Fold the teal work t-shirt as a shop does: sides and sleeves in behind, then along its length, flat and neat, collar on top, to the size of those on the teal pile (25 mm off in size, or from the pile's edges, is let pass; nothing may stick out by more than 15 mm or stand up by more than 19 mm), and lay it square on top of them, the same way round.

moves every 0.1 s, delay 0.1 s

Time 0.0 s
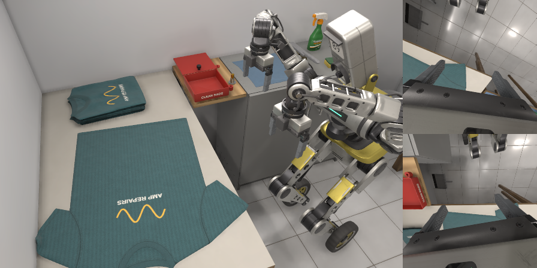C543 R552674505500600500552500415110e568643571 L566680427500600500552500415110e635641416

hold
B503500498
B513500491
B525500482
B537499474
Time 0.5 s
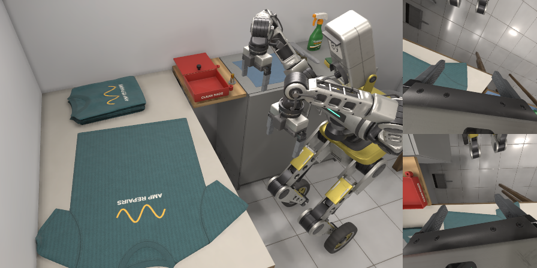C543 R548674505500600500550500413110e566643571 L559679427500600500550500413110e628641413

B547498467
B555498462
B560498458
L499500500 B562498456
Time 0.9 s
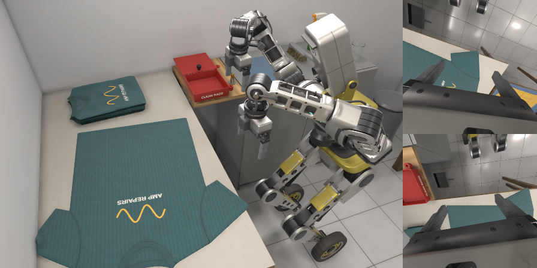C543 R528674506500600500540500408110e553643569 L530680427500600500540500408110e597641406

R500500501 L499500501 B562497455
B560497457
B555498461
B548499466
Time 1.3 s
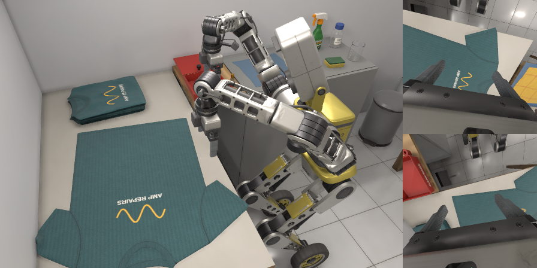C543 R505674510500600500527500404110e539643570 L497680431500600500527500404110e561641402

B539499472
B528499480
B515499489
R501499499 L502499499
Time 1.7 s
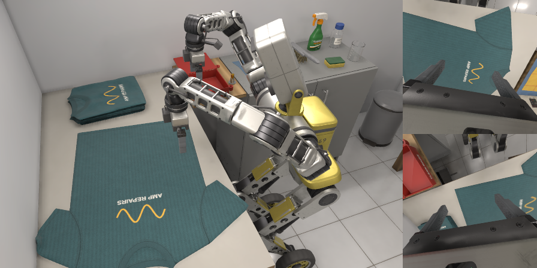C543 R494674514500600500521500402110e532643571 L481680435500600500521500402110e543641402

hold
hold
hold
hold
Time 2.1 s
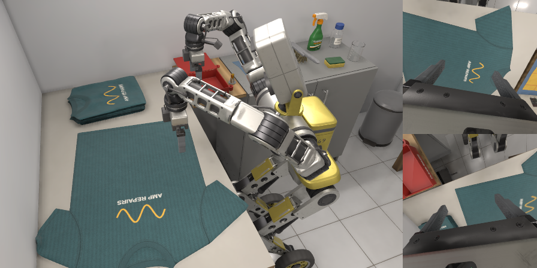C543 R495674514500600500521500402110e532643570 L482680435500600500521500402110e544641401

hold
R498501500500501500500 L500501498500501500500
R496503501500502500500 L501502494500502500500
R493506502500504500500 L501505489500504500500
R491508503500506500494 L501507485500506500494
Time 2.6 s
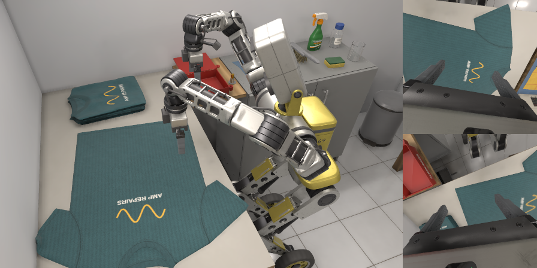C543 R493675514500600500518500402110e531643571 L482681432500600500517500402110e544641399

R487511505500508500500 L502509479500508500500
R483514506500510500490 L503511474500510500492
R480517506500512500500e490509502 L503514470500512500500e508507477
R479519506500514500485e488512503 L503516467500514500495e509508476
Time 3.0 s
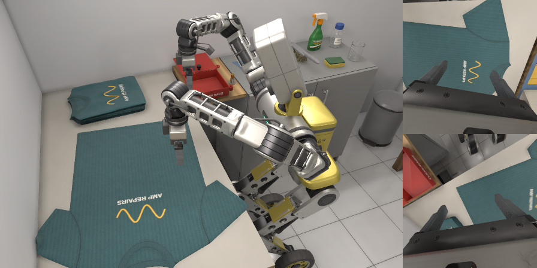C543 R486681516500600500503500400104e528646571 L483686421500600500502500400100e547644390

R478521507500516500500 L503518464500516500500e509511474
R477523507500517500495 L503520464500517500495e508513474
R478524507500517501500 L504521465500517500500e508514476
R479524507500517501495 L504520467499517500495
